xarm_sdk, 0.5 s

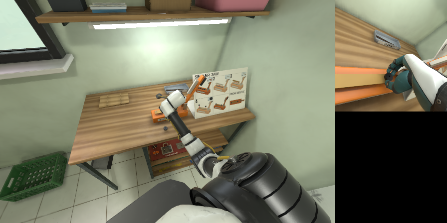R 516 -430 884, 10 -10 -99, 66 -74 14, 19, tips 14 30 124, 24 64 125, 7 63 124, -10 40 60, -21 40 54. Base. Head -34 45. Camera 75 -49 1450, 56 -39 -73, -56 -83 2
arm.set_servo_cartesian([516.5, -430.5, 884.4, 172.0, -0.4, 41.8])
arm.set_gripper_position(167)
arm.move_thumb(14.4, 29.6, 124.0)
arm.move_index(24.1, 63.7, 125.1)
arm.move_middle(6.5, 63.2, 124.4)
arm.move_ring(-9.9, 40.1, 59.6)
arm.move_little(-21.3, 39.5, 53.8)
base.move(0.0, 0.0, 0.0)
head.move(-34.1, 45.1)

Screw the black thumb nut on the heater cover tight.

arm.set_servo_cartesian([519.2, -430.8, 883.6, 171.6, 0.1, -18.0])
arm.set_gripper_position(35)
arm.move_thumb(17.4, 49.2, 117.5)
arm.move_index(22.4, 54.2, 121.9)
arm.move_middle(6.2, 56.1, 121.8)
arm.move_ring(-9.9, 41.5, 56.9)
arm.move_little(-21.3, 40.7, 51.4)
head.move(-33.9, 45.1)
